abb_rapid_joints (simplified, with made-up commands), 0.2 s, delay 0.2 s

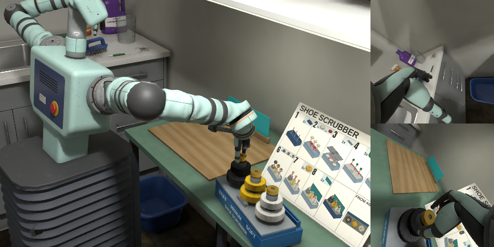R joints 87 134 -100 116 146 -47 -38, 329 -497 175, 0 0 -100, 89 46 0, 33, tips 13 7 104, 12 69 105, 5 37 62. L joints 112 120 -78 126 119 -110 103, 381 451 342, 0 0 -100, -76 -64 0, 81, tips 13 10 103, 18 -89 104, 3 -90 105. Torso joints 219. Base. Camera -543 -1285 862, 57 69 -45, 78 -63 2
T_ROB_R: MoveAbsJ [86.6,134.4,-100.4,116.0,145.8,-47.3,-37.8], v10, fine, tool0;
T_ROB_R: g_MoveTo 33.3;
T_ROB_R: Set_thumb [13.5,6.7,104.1];
T_ROB_R: Set_index [12.3,68.6,105.3];
T_ROB_R: Set_middle [5.4,36.7,62.4];
T_ROB_L: MoveAbsJ [111.9,120.4,-77.8,125.5,119.1,-110.4,103.3], v10, fine, tool0;
T_ROB_L: g_MoveTo 80.6;
T_ROB_L: Set_thumb [12.7,10.3,103.3];
T_ROB_L: Set_index [17.8,-89.0,104.3];
T_ROB_L: Set_middle [3.4,-89.5,105.2];
Set_torso [218.7];
Set_base [0.0,0.0,0.0];

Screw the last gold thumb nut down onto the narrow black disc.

T_ROB_R: MoveAbsJ [86.6,134.4,-100.5,115.6,146.2,-47.7,-38.1], v10, fine, tool0;
T_ROB_R: g_MoveTo 30.1;
T_ROB_R: Set_thumb [13.4,9.4,104.2];
T_ROB_R: Set_index [12.3,67.9,105.3];
T_ROB_R: Set_middle [5.4,36.9,62.2];
Set_base [0.2,-0.1,0.0];
